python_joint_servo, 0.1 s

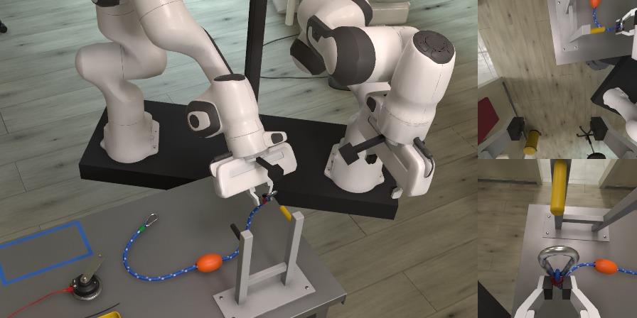R joints 19 6 24 127 -22 12 -157, 520 90 166, 46 37 -80, 63 -78 0, 11. L joints 71 43 -105 81 48 108 94, 628 311 384, 2 -7 -100, -89 -45 1, 80. Camera 1497 106 1170, -74 -6 -67, -13 99 6
right.servo_j([0.331, 0.103, 0.421, 2.210, -0.376, 0.214, -2.741])
right.gripper.move(0.011)
left.servo_j([1.233, 0.742, -1.837, 1.409, 0.831, 1.879, 1.641])
left.gripper.move(0.080)

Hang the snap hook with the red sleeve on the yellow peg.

right.servo_j([0.332, 0.116, 0.420, 2.196, -0.379, 0.209, -2.735])
right.gripper.move(0.000)
left.servo_j([1.231, 0.742, -1.835, 1.407, 0.831, 1.880, 1.641])
